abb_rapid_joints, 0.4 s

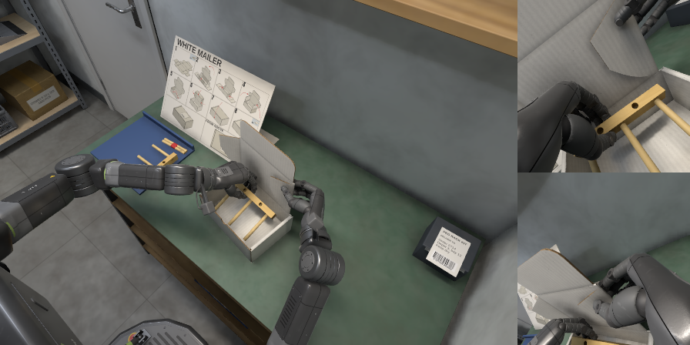R joints 41 21 -8 93 67 -58 50, 612 -125 194, 13 96 -26, 99 -14 0, 1, tips 16 39 123, 22 55 125, 5 55 122, -12 55 119, -27 53 108. L joints 67 24 -66 98 27 -62 54, 589 -10 89, 30 -21 -93, -89 30 -35, 11, tips 16 -32 124, 21 -59 125, 5 -57 125, -12 -54 121, -27 -55 109. Torso joints 267. Base. Camera 221 -351 862, 46 38 -81, 63 -77 0
T_ROB_R: MoveAbsJ [41.2,21.2,-8.1,92.9,67.1,-58.0,49.5], vmax, fine, tool0;
T_ROB_R: g_MoveTo 0.8;
T_ROB_R: Set_thumb [16.1,39.0,123.2];
T_ROB_R: Set_index [21.7,54.9,124.9];
T_ROB_R: Set_middle [5.1,54.7,122.4];
T_ROB_R: Set_ring [-12.1,55.1,119.4];
T_ROB_R: Set_little [-27.1,53.3,108.2];
T_ROB_L: MoveAbsJ [66.9,23.7,-66.0,98.1,26.9,-61.7,53.8], vmax, fine, tool0;
T_ROB_L: g_MoveTo 11.3;
T_ROB_L: Set_thumb [16.0,-31.9,123.9];
T_ROB_L: Set_index [20.6,-59.3,125.3];
T_ROB_L: Set_middle [4.5,-57.0,125.0];
T_ROB_L: Set_ring [-12.0,-53.8,121.1];
T_ROB_L: Set_little [-27.4,-55.1,109.4];
Set_torso [266.7];
Set_base [0.0,0.0,0.0];

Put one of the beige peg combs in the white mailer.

T_ROB_R: MoveAbsJ [41.0,21.2,-8.1,92.8,67.0,-57.9,49.6], vmax, fine, tool0;
T_ROB_R: g_MoveTo 0.0;
T_ROB_R: Set_thumb [15.2,58.0,115.2];
T_ROB_R: Set_index [20.6,45.1,120.8];
T_ROB_R: Set_middle [5.0,45.0,117.4];
T_ROB_R: Set_ring [-12.0,52.3,117.8];
T_ROB_R: Set_little [-26.7,52.7,108.0];
T_ROB_L: MoveAbsJ [63.9,22.8,-68.3,92.8,27.9,-58.0,53.0], vmax, fine, tool0;
T_ROB_L: g_MoveTo 0.0;
T_ROB_L: Set_thumb [16.9,-58.0,113.7];
T_ROB_L: Set_index [20.0,-43.4,119.1];
T_ROB_L: Set_middle [4.8,-49.4,121.5];
T_ROB_L: Set_ring [-11.5,-50.1,119.4];
T_ROB_L: Set_little [-27.9,-55.9,109.4];
